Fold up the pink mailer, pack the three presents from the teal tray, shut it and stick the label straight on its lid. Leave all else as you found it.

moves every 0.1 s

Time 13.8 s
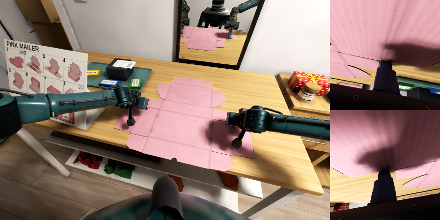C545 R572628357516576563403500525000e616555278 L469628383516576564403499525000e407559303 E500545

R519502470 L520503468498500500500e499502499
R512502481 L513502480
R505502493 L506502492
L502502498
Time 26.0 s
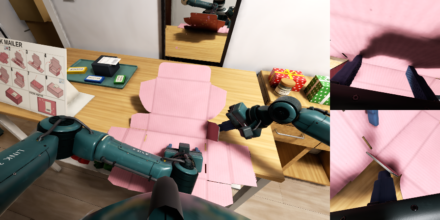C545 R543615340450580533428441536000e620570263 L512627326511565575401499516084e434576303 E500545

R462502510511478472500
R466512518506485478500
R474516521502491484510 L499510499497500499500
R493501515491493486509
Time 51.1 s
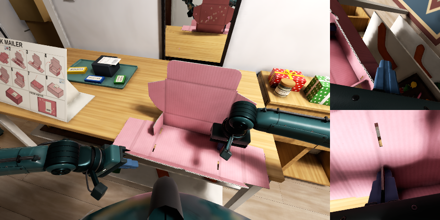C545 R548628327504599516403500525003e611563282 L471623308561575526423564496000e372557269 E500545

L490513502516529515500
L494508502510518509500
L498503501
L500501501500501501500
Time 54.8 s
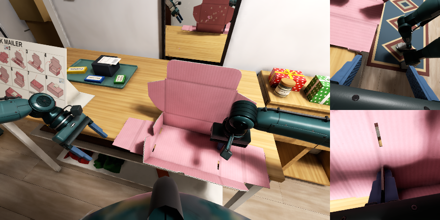C545 R548628327504599516403500524003e611563282 L437625323562576481471500404085e373547274 E500545

L518530495
L524510494
L521486494
L518468496501500500500
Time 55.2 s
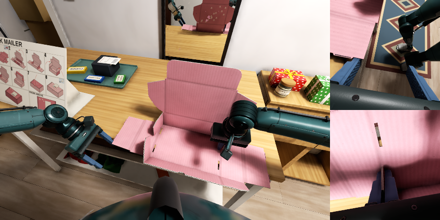C545 R549628327504599516403500524003e611563282 L444629320561577482472500404085e375548277 E500545

L521458496502500500500
L523457496506500502500
L529461496513500505500
L534471496518499506500e501478501
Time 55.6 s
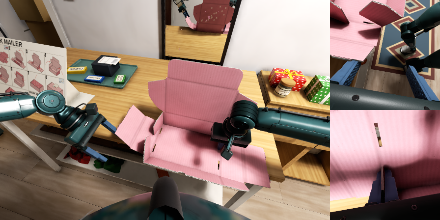C545 R548628327503599516403499524002e611563282 L454612318558581491473509404085e372541274 E500545

L534482497521498505500e504476506
L531490497520498505500
L528495496519498505507
L525502496517498505500e509505515
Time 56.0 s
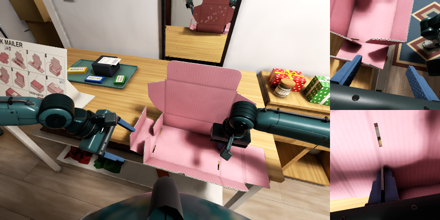C545 R548629327504599516403500524002e611563282 L467607316551584519473536411088e375533279 E500545

L522506498516497505500e512521517
Re499504499 L520507499516496506500e513529518
L514503501512496504500e511524513
L506501502506498501500e504509505
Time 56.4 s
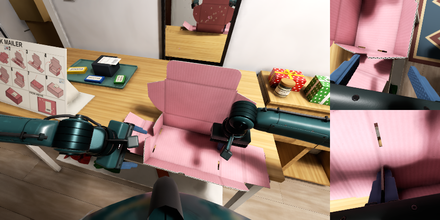C545 R548628327504599516403500524002e611563282 L476608315543581539474553419092e381543286 E500545

Le499501500
hold
L500501502499500500485
L499496506501508503500e497498497
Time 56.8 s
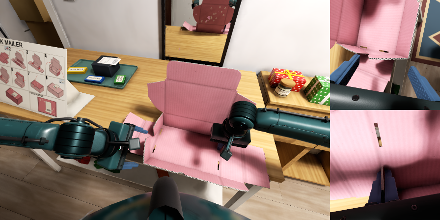C545 R548629327504599516403500524002e611563282 L476609315543581541474554420090e381543286 E500545

L497490511504519506473e494490494
L495487514505525507500
L494486516506527508476
L495489516506527508500
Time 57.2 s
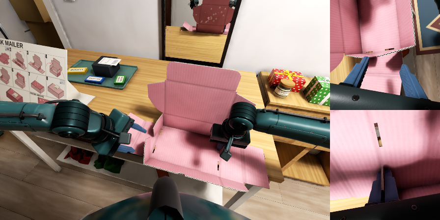C545 R548629327504599516403500524002e611563282 L474604320547583531444555438055e379537284 E500545

L497490517506528509479
L501498520506529509500
L506507525507531510480
L508512528507532510500
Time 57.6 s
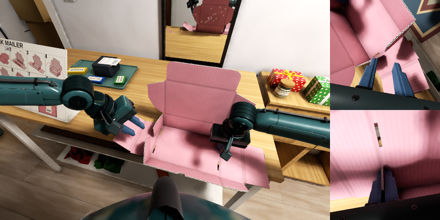C545 R548629327504599516403500524002e611563282 L474603329546587518417549474025e384532289 E500545

L509513528507532510483
L508515527506530509500
L508518526506527508489
L508525524504518505500
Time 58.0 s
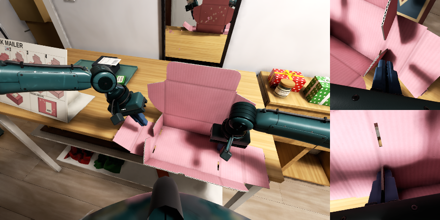C545 R548629327504599516403500524002e611563282 L477609341540592506409538519000e396536299 E500545

L508532521502507502500e521516513
L511529510503501501500e517510510
L517519497505498502500
L525509488508497502500
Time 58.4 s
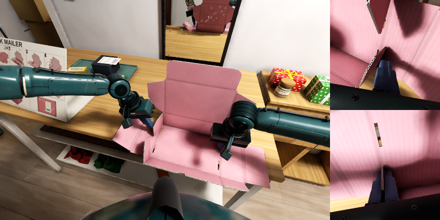C545 R548628327504599516403500524002e611563282 L483619345537592508409534525000e404539304 E500545

L533503486510497502500
L538501493511497503500
L540501503511497503500e537495513
L534502511507498502500e534498510
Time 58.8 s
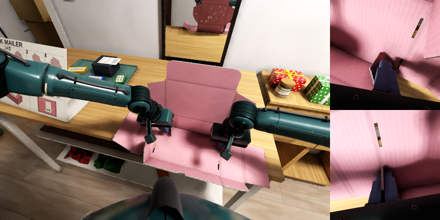C545 R548628327504599516403500524002e611563282 L498620342532591525407526526000e417536309 E500545

L526502516504499501500
L516502513
hold
hold
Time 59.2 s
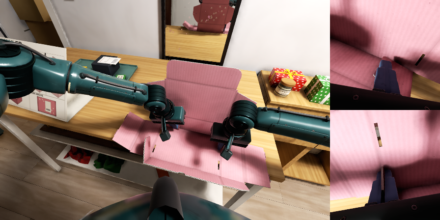C545 R548628327504599516403500524002e611562282 L506620346531591529406524526000e425537311 E500545

L500501501
hold
L500501502
L501501505
L501502507
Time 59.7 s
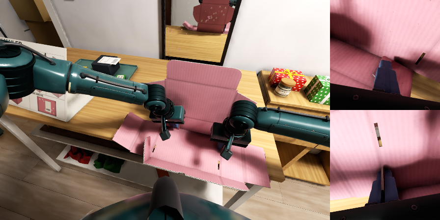C545 R548628327504599516403500524002e611562282 L506620347531590529407524526000e425537311 E500545

hold
hold
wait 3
L490500493
L479499484499500499500
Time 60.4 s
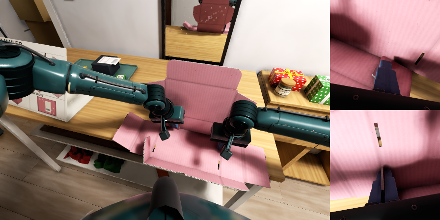C545 R548628327504599516403500524002e611562282 L504620346531591529407524526000e423537311 E500545

L472500484495501499500
L470500491492502498500e471496491
L469500498490503498500
L468501505490503498500
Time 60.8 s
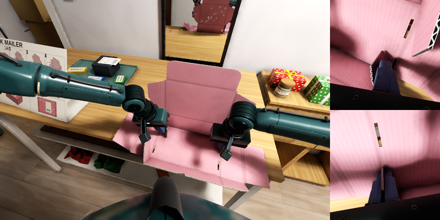C545 R548629327504599516403500524002e611563282 L491620341534592519408529526000e410536307 E500545

L470502513490503498500
L475502517491502498500
L486501512494502498500
hold
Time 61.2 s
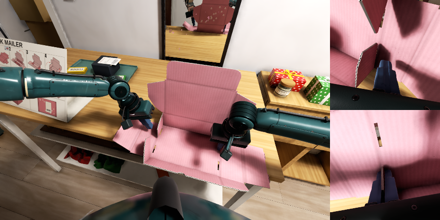C545 R548629327504599516403500524002e611563282 L481621346538592506410536525000e403541304 E500545

hold
hold
hold
hold
L501501501500500501500
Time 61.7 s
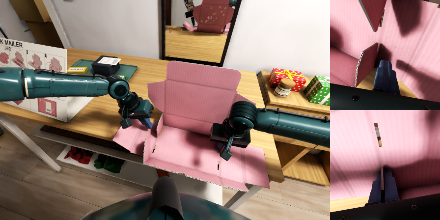C545 R548629327504599516403500524002e611563282 L481620346538592506410536526000e403541304 E500545

hold
hold
hold
L493490500496493499510
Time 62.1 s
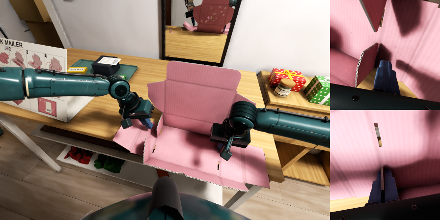C545 R548629327504599516403500524002e611563282 L481620346538592506410535526000e403540304 E500545

L485480499491486498520
L479477495487481496500
L476480490483478495527e477492485
L470483484477474495500e475493482
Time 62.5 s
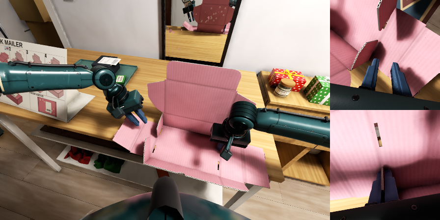C545 R548628327504599516403500524002e611563282 L472611343542591500409542494028e395536298 E500545

L466487478472471494526e470497476
L464490477471469493500
L464494478471469494523
L464503479472470496500
